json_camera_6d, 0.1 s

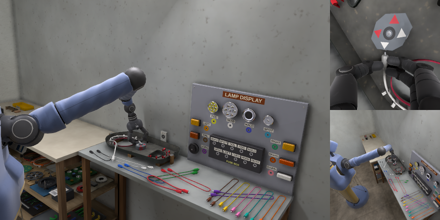R -176 224 2053, 22 91 35, -93 30 -21, 4, tips 0 -15 159, 15 13 160, -15 12 160. Base. Camera 832, 4 -96 -28
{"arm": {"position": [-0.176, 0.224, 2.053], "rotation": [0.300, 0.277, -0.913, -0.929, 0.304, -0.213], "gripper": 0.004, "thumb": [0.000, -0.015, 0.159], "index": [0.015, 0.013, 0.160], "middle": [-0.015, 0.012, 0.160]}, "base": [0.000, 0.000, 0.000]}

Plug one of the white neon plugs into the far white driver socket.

{"arm": {"position": [-0.176, 0.225, 2.052], "rotation": [0.300, 0.280, -0.912, -0.929, 0.304, -0.212], "gripper": 0.000, "thumb": [0.000, 0.001, 0.150], "index": [0.015, -0.003, 0.150], "middle": [-0.015, -0.003, 0.151]}, "base": [0.000, 0.000, 0.001]}
